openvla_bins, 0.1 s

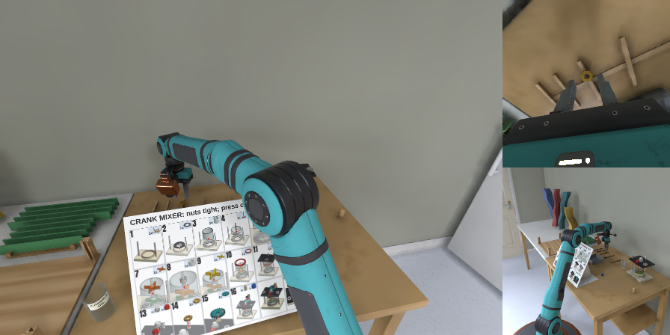R -292 114 941, 1 88 47, 99 5 -12, 40. Base. Camera 1393, -1 -88 -47

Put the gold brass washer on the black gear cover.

128 128 128 128 128 128 92 128 128 128
